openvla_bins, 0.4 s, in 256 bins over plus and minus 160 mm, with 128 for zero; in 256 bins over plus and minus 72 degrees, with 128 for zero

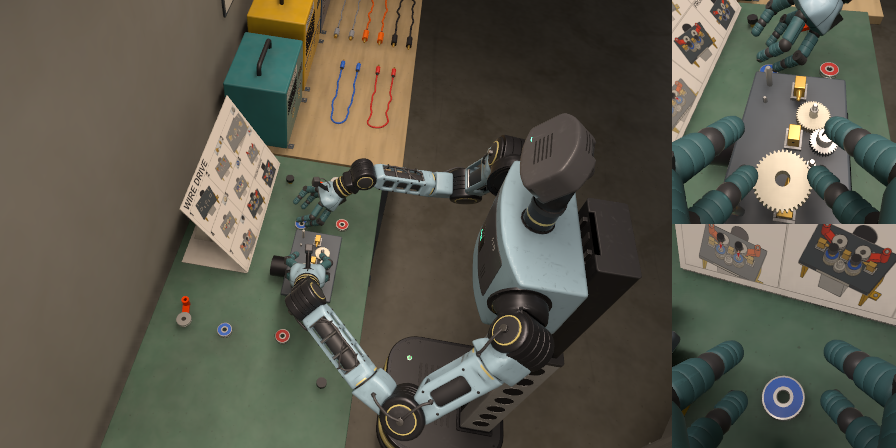R -97 -35 1588, -79 47 41, -19 -81 56, 49, tips 19 -33 131, 19 33 131, -19 33 131, -19 -33 131. L -69 98 1367, -2 -30 96, 100 6 4, 49, tips 19 33 131, 19 -32 131, -19 -25 132, -19 24 132. Base. Camera 1349, 6 -58 -82

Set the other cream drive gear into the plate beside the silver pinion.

128 128 128 128 128 128 112 128 128 128 128 128 128 128 128 128 128 128 128 138 130 148 127 131 133 111 128 128 128 128 128 128 128 128 128 128 128 128 128 128 128
